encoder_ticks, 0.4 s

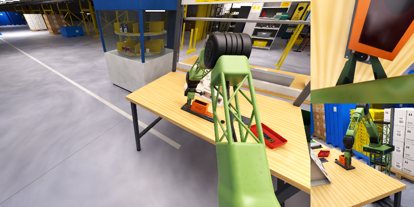R joints -18 47 84 0 49 93, 928 277 35, 0 -1 -100, -97 -26 0, 35. Torso joints 608. Base. Camera 22 226 666, 76 29 -58, 35 -93 0
1846,2582,3008,2043,2604,3107,35,608,0,0,2048

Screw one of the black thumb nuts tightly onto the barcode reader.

1847,2582,3007,2049,2605,2679,35,608,0,0,2048
